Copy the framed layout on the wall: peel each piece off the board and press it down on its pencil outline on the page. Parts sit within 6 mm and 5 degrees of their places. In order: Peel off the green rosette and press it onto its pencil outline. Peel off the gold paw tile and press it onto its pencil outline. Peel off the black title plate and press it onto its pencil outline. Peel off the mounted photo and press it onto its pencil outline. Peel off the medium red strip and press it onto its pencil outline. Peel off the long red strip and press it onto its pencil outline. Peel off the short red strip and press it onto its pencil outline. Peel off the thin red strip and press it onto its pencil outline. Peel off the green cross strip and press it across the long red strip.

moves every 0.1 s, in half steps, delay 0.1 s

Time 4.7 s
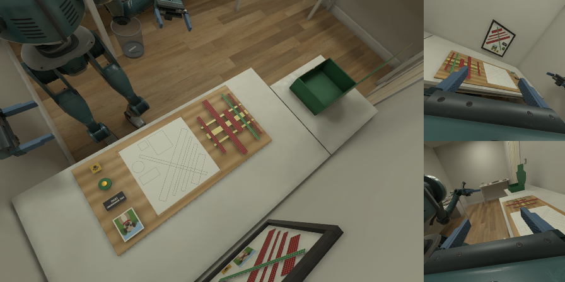C568 R399635311581507559559501419110e321680325 L484639421533507406409474466110e408682485

hold
B501501499
B502505495
B505510490
B508516485
B511520481
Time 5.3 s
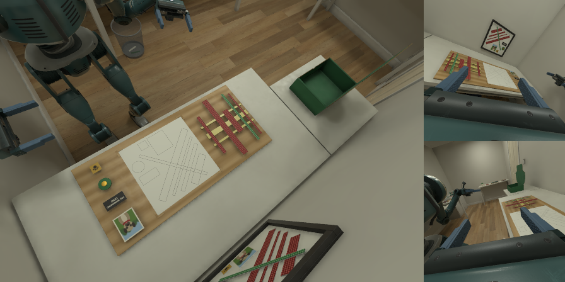C568 R399635311581507558558501418110e321680326 L486639420532507405409475468110e411682485

B513524476
B515528472
B516531469
B517534467
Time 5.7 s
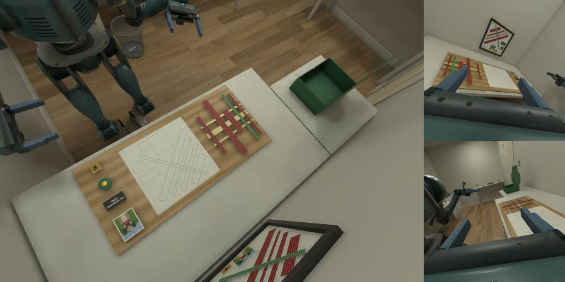C568 R403635312585507552552501415110e326680332 L497639415525507403407475474110e426682485

B519536464
B520536463
B520537463
B520537463
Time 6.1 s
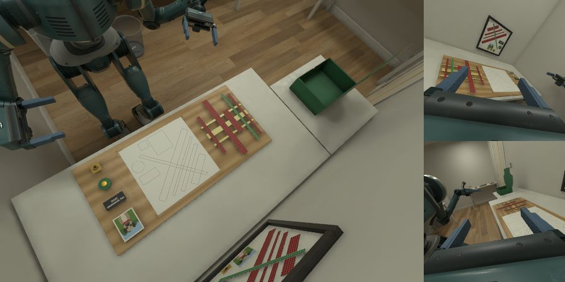C568 R408635314590507543543501410110e334680342 L513639406515507401405474484110e449682484

B520537463
B519535465
B517533468
B516529471
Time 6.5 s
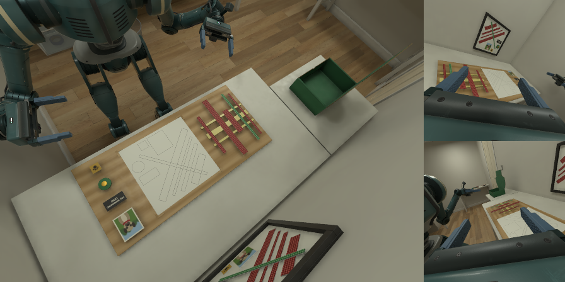C568 R414635315594507533533501406110e343680351 L528639395504507400404474494110e473682479

B514526474
B512523477
B509518482
B507513487
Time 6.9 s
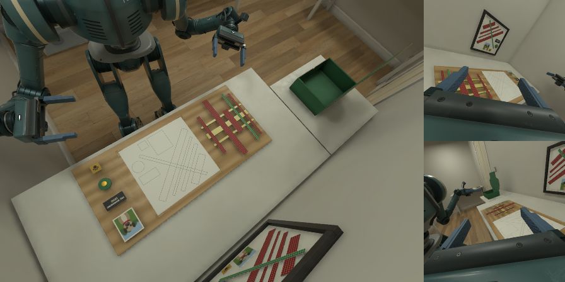C568 R419635315596507525525501403110e351680356 L538639386497507400403474502110e490682474

B504508491
hold
hold
hold
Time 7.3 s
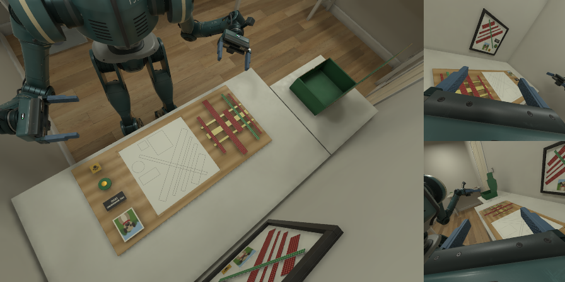C568 R420635315597507523523501403110e353680358 L542639383494507400403474504110e496682472

hold
hold
hold
R504500498
R514500497502498504500
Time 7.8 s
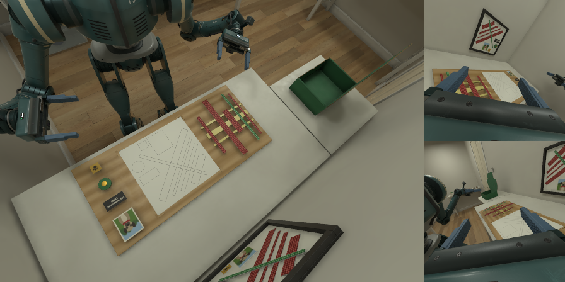C568 R420635315597507523523501403110e353680358 L541639383494507400403474504110e496682472

R522498497504498506500
R530498495506498510500
R538500494505498512500e497482470
R546502492507498514500e496476464
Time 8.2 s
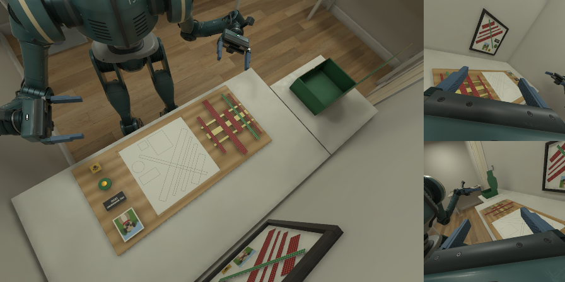C568 R424635314596511524524504403110e353678355 L541639383494507400403474504110e496682472

R550504490507498518500e496474460
R556508490507500522500e498468456
R556512490509502524500e496464456
R558518491509506526500e496460456
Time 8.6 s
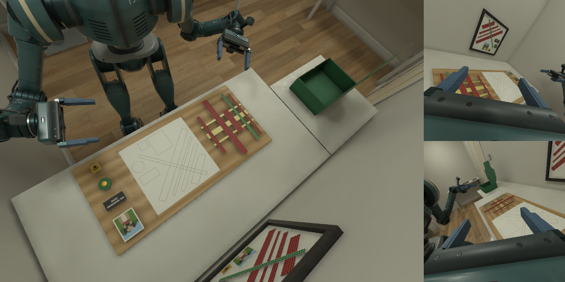C568 R435636313594522527524512404110e353672346 L541639383494507400403474504110e496682472

R555524486507508528500e494456454
R551530484505510530500e492450454
R545538480503514532500e490446458
R537544474503518532500e488444461
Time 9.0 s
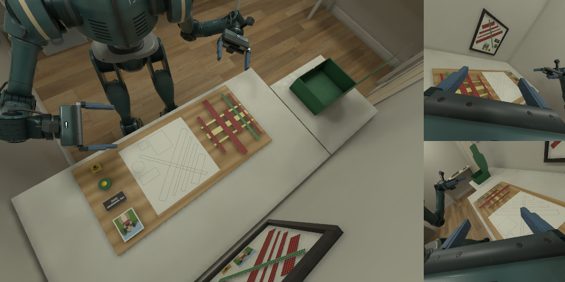C568 R447641310589540524516522404110e352663336 L541639383494507400403474504110e496682472

R525548467501522532500e486442463
R514552461499524532500e483440467
R502554456497526530500e481442475
R492554452497528528500e481440479
